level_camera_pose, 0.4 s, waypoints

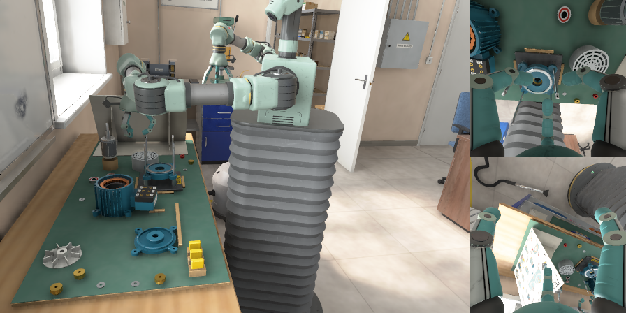R -68 260 1647, 0 100 0, 11 0 -99, 142, tips 0 -82 147, 71 41 147, -71 41 147. L -338 379 1147, 1 100 0, -72 1 70, 47, tips 0 31 132, 27 -16 133, -27 -16 132. Base. Camera 576, 2 36 93, 100 -6 0
R483565662500600500511500401142t500500500i500500500m500500500 L415595537501600500428501570047t500500500i500500500m500500500 B500500500

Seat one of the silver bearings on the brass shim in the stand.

L392608540500600500422500563047
